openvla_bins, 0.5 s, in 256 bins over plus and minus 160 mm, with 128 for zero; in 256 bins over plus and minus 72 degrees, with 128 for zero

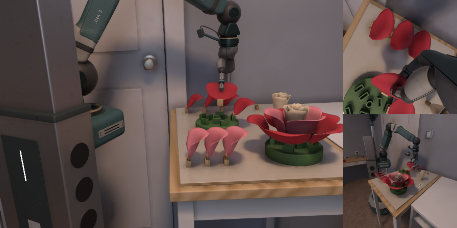R 165 -83 1025, -16 93 -32, 29 36 89, 0, tips 15 36 123, 20 48 124, 4 50 124. Base. Camera 329, -5 -96 -27

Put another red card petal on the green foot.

129 132 128 128 131 129 0 128 128 128 128 128 128 128 127 128 128 128 128
